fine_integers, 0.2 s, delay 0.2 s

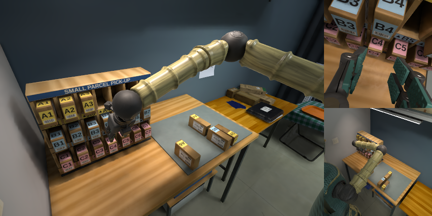R 835 136 221, 52 -15 -84, -28 -96 0, 48. Base. Camera 393 433 649, 51 -69 -51, -79 -61 4
83452,13574,22059,29118,-4133,8610,4815,0,0,0

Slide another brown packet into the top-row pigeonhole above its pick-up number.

77345,7063,21097,29726,-4084,7096,5416,-12,0,2
